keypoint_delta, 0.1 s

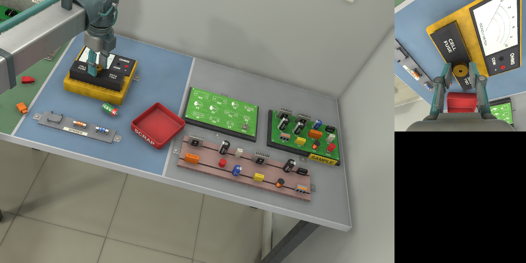R -114 800 866, 0 100 0, 51 0 86, 34. Camera 895, 18 75 64, 97 -23 0

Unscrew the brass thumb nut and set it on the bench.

R500500500492500505508500494
